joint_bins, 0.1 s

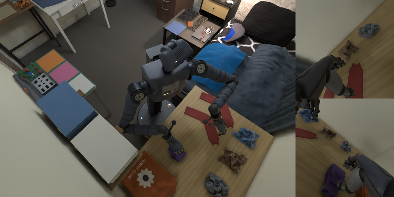R joints 17 33 -39 130 18 -75 29, 455 -91 103, 16 8 -98, 89 41 17, 49, tips 15 15 124, 21 79 125, 4 79 126, -12 80 122, -28 82 109. L joints 43 54 -58 130 28 -93 79, 463 226 122, 0 0 -100, -96 -29 0, 80, tips 15 1 125, 21 -94 126, 4 -94 125, -13 -94 122, -28 -94 107. Torso joints 720. Base. Camera 552 -334 1310, -41 16 -90, 41 91 -3

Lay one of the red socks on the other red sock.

128 128 128 128 128 128 128 132 128 128 128 128 128 128 128 128 128 128 128 128 128 128 128 128 128 128 128 128 128 128 212 128 128 128 128 128 128 128 128 128 128 128 128 128 128 128 128 127 128 132
